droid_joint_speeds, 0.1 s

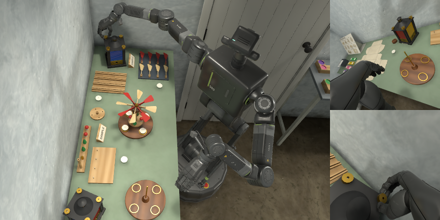R joints 109 106 -111 44 113 -54 -41, 169 -857 184, 0 0 -100, 87 -49 0, 17, tips 15 29 124, 24 62 125, 6 61 125, -11 43 56, -22 42 51. L joints 55 39 -37 116 43 -103 45, 483 203 287, 0 0 -100, -100 0 0, 96, tips 15 12 123, 21 -106 124, 4 -106 125, -13 -107 122, -28 -104 102. Torso joints 363. Base. Camera 995 431 1521, -45 -37 -81, -74 67 10

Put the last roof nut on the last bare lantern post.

[0.01, 0.01, -0.03, 0.02, 0.01, 0.02, 0.00, 0.98, 0.000, 0.000, 0.000, 0.000, 0.000, 0.000, 0.000, 0.000, 0.000, 0.000, 0.000, 0.000, 0.000, 0.000, 0.000, 0.00, 0.00, 0.00, 0.00, 0.00, 0.00, 0.00, 0.00, 0.000, 0.000, 0.000, 0.000, 0.000, 0.000, 0.000, 0.000, 0.000, 0.000, 0.000, 0.000, 0.000, 0.000, 0.000, 0.000, 0.000, 0.000, 0.00]
